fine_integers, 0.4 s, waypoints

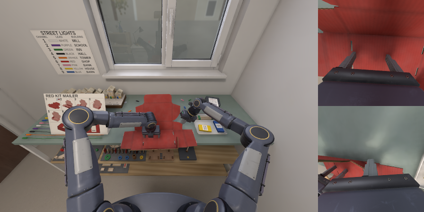R 590 -170 783, 1 43 -90, 3 -90 -43, 0. L 497 50 756, 18 0 -98, 0 -100 0, 90. Base. Head 0 40. Camera 57 -1 1412, 76 0 -65, 0 -100 0
59005,-17042,78320,-26929,-325,-238,0,49717,5035,75619,31282,24,2858,8954,0,0,0,-12,6997

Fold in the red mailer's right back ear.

54785,-13880,80075,-27908,-48,-2716,134,49471,5238,74470,31309,-44,2653,8967,-6,5,2,-10,6998
